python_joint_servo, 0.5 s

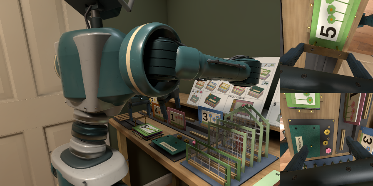R joints 78 24 -88 125 -116 97 8, 354 -38 150, 26 0 -97, 97 1 26, 94. L joints 80 52 -101 121 -105 77 -33, 365 191 75, 0 0 -100, -97 24 0, 104. Torso joints 404. Base. Camera -300 -516 409, 68 71 -20, 71 -70 -7
right.servo_j([1.356, 0.416, -1.529, 2.182, -2.019, 1.690, 0.146])
right.gripper.move(0.094)
left.servo_j([1.398, 0.906, -1.763, 2.109, -1.836, 1.349, -0.573])
left.gripper.move(0.104)
torso.move(0.404)
base.move(0.000, 0.000, 0.000)

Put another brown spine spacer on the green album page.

left.servo_j([1.382, 0.901, -1.770, 2.099, -1.856, 1.336, -0.572])
left.gripper.move(0.090)
